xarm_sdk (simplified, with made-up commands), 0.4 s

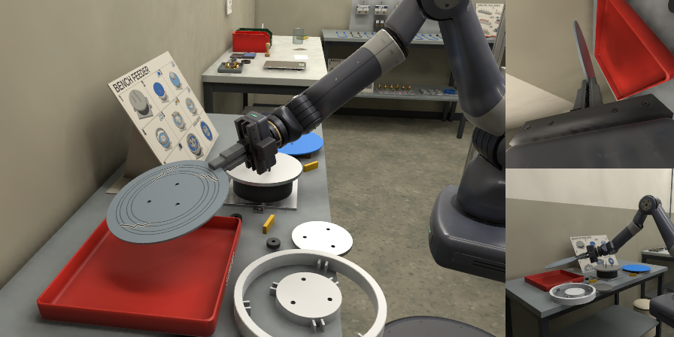R 567 388 152, 44 86 -27, -12 -24 -96, 4. Camera 216 1001 479, 37 -83 -42, -91 -42 1
arm.set_servo_cartesian([566.6, 388.0, 152.3, -105.8, 0.0, -27.1])
arm.set_gripper_position(28)

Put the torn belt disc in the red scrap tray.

arm.set_servo_cartesian([583.0, 450.3, 127.9, -109.0, 0.2, -24.4])
arm.set_gripper_position(2)
